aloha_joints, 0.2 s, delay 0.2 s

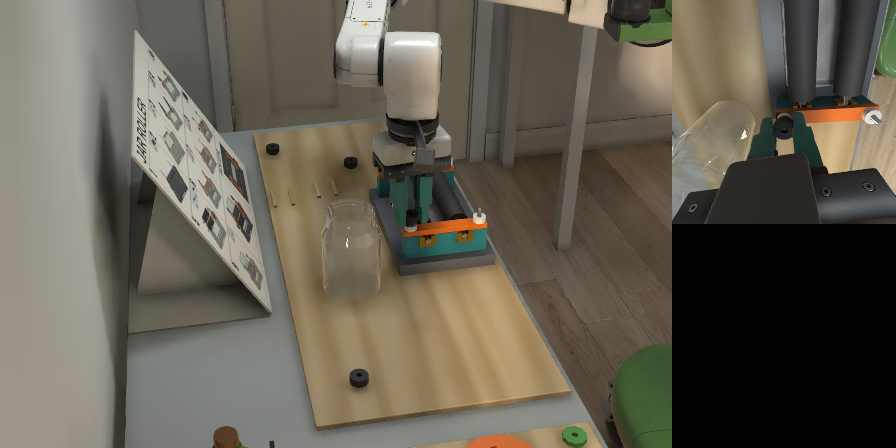R joints 31 94 -94 110 -88 85 -23, 704 168 97, 0 0 -100, -98 -21 0, 22. Torso joints 325. Base. Camera 884 1283 796, -6 -84 -54, -100 8 -3
[0.540, 1.642, -1.642, 1.921, -1.531, 1.481, -0.401, 0.23, 0.325, 0.000, 0.000, 0.000]

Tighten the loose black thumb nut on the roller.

[0.538, 1.661, -1.659, 1.923, -1.517, 1.459, 0.507, 0.15, 0.325, 0.000, 0.000, 0.000]
